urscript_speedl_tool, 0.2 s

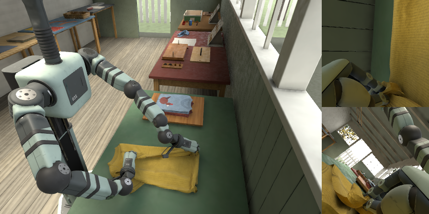R -165 770 663, 4 69 72, 2 -72 69, 0, tips 11 33 104, 18 42 105, 3 42 106, -11 40 102. L 152 769 697, 34 82 46, -90 15 41, 0, tips 13 -30 105, 17 -42 106, 3 -42 105, -11 -41 102. Base. Camera 1610, -1 58 82, 100 2 0

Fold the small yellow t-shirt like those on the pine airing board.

speedl(in_tool([-0.001, 0.001, 0.001, 0.00, 0.00, 0.00]), a=5) # right
rq_move(216) # right
set_thumb([-0.010, -0.128, 0.040]) # right
set_index([0.004, 0.082, 0.016]) # right
set_middle([-0.002, 0.066, 0.013]) # right
set_ring([0.000, 0.042, 0.000]) # right
speedl(in_tool([-0.001, 0.000, 0.001, 0.00, 0.00, 0.00]), a=5) # left
rq_move(181) # left
set_thumb([-0.012, 0.144, 0.039]) # left
set_index([0.005, -0.120, 0.023]) # left
set_middle([-0.001, -0.068, 0.009]) # left
set_ring([0.003, -0.063, 0.002]) # left
set_base([0.000, 0.000, 0.00])
